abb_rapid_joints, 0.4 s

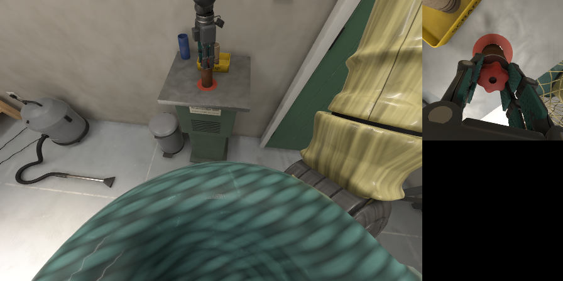R joints 148 24 17 108 142 51 120, 707 -255 1006, 0 0 -100, -100 2 0, 37. Torso joints 580. Base. Head -23 60. Camera 111 -26 1411, 46 -19 -87, -39 -92 0
MoveAbsJ [148.1,24.2,16.7,108.1,141.7,51.3,120.1], vmax, fine, tool0;
g_MoveTo 37.1;
Set_torso [579.6];
Set_base [0.0,0.0,0.0];
Set_head [-23.0,60.2];

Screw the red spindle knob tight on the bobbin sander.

MoveAbsJ [148.9,22.2,14.6,108.4,144.1,49.4,137.4], vmax, fine, tool0;
g_MoveTo 0.0;
Set_head [-23.0,60.1];
